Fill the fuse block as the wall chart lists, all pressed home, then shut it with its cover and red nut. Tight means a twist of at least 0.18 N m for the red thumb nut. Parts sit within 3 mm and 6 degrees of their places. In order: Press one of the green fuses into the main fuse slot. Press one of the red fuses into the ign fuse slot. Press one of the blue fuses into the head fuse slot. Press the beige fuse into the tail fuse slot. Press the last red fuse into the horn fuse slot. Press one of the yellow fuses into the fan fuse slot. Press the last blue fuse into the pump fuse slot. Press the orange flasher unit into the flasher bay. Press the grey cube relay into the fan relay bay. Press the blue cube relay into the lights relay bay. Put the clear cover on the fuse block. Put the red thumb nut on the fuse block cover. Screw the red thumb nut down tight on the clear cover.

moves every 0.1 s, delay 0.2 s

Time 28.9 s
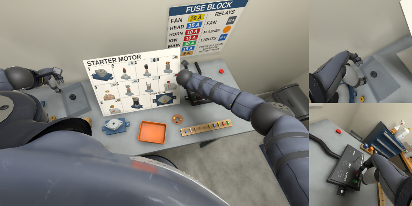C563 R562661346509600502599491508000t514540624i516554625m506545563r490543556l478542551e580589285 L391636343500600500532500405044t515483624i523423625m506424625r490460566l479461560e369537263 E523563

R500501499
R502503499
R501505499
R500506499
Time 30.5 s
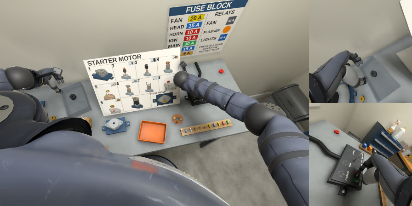C563 R562663347513599504599487504000t514541623i516554625m506545563r490543556l478542551e577590286 L391636343500600500532500405044t515483624i523423625m506424625r490460566l479461560e370538264 E523563

R500502500
R500501500
R500499500
R501498500
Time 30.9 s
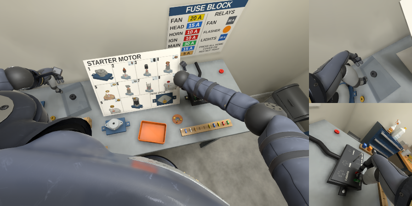C563 R562662347513599504599487504000t514541623i516554625m506545563r490543556l478542551e577590285 L391635343500600500532500405044t515483624i523423625m506424625r490460566l479461560e369537263 E523563

hold
hold
hold
R500500499
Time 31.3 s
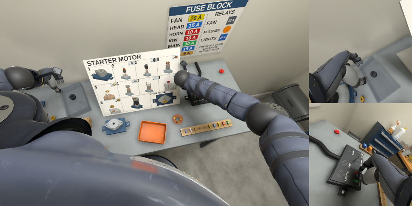C563 R562662346513599503599487504000t514540624i516554625m506545563r490543556l478542551e578590285 L391635343500600500532500405044t515483624i523423625m506424625r490460566l479461560e369537263 E523563

R501500499
R501501499
hold
R500502500
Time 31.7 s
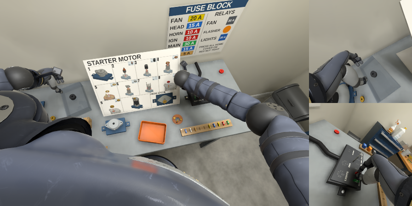C563 R562662346513599503599487504000t514540624i516554625m506545563r490543556l478542551e578590285 L391636343500600500532500405044t515483624i523423625m506424625r490460566l479461560e369537263 E523563

R501503500
hold
R500503499
R500504499
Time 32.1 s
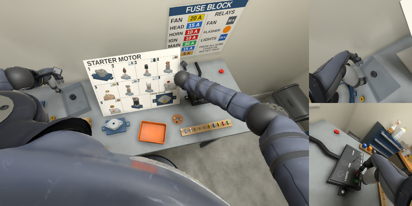C563 R562662346513599503599487504000t514540624i516554625m506545563r490543556l478542551e578590285 L391636343500600500532500405044t515483624i523423625m506424625r490460566l479461560e369537263 E523563

R500505499
hold
hold
hold
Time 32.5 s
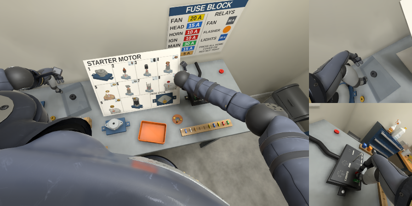C563 R562663346513599504599487504000t514540623i516554625m506545563r490543556l478542551e578590285 L391636343500600500532500405044t515483624i523423625m506424625r490460566l479461560e369537264 E523563

R501505500t504527487i505473486
Rt504528486i506472485
R500506500
R500507501
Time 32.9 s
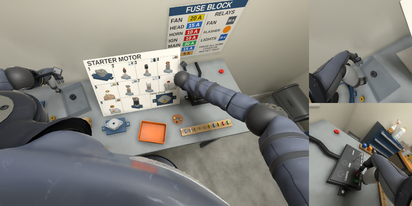C563 R562663346513599504599487504000t514540623i516554625m506545563r490543556l478542551e578590285 L391636343500600500532500405044t515483624i523423625m506424625r490460566l479461560e370537264 E523563

R500508498
R501509496
R500509498
R499509500499500500500
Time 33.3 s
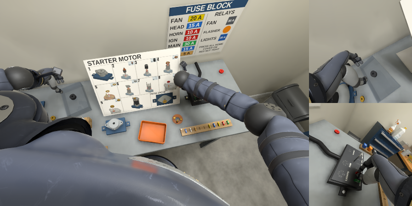C563 R562663347513599504599487504000t513541623i516554625m506545563r490543556l478542551e577590285 L391636343500600500532500405044t515483624i523423625m506424625r490460566l479461560e370537264 E523563

hold
R500509498
hold
hold
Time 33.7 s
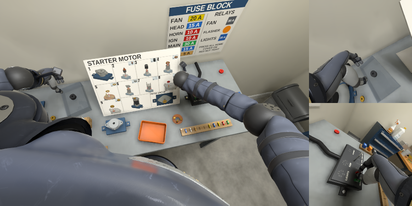C563 R562663347514599504599486504000t513542623i516554625m506545563r490543556l478542551e577591286 L391636343500600500532500405044t515483624i523423625m506424625r490460566l479461560e370538264 E523563

Rt506530484i507467480
R499509498499500500500t506531483i507466479
R499511499499500499500
R499512499500499499500i507466479
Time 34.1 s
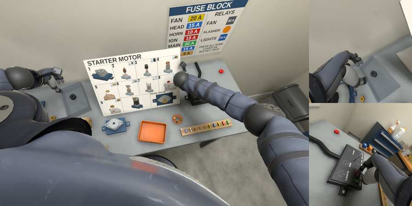C563 R562663347514599504599486504000t513542623i516554625m506545563r490543556l478542551e577591285 L391636343500600500532500405044t515483624i523423625m506424625r490460566l479461560e370537264 E523563

R499513497500499499500t506531483
R499513496499500499500e493510495
R499514498499500499500
R499515499
